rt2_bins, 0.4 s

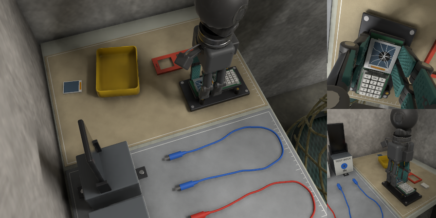R 655 7 48, 0 0 -100, 31 -95 0, 45. Base. Camera 747 419 656, 1 -49 -87, -100 0 -1

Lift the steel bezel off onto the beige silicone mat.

0 128 128 128 129 128 128 181 128 128 128
